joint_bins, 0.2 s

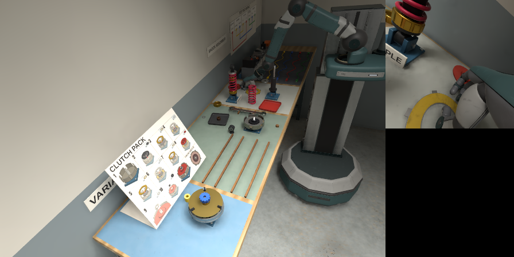R joints 96 53 110 -24 9, 20 -557 -4, 9 -8 -99, -23 -97 6, 16, tips 17 25 106, 17 69 107, 6 44 74. Torso joints 667. Base. Camera 1515 -279 809, -72 -36 -59, -36 92 -13

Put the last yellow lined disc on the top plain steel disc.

128 128 128 128 128 27 128 130 128 128 126 128 128 128 128 128 128 128 128
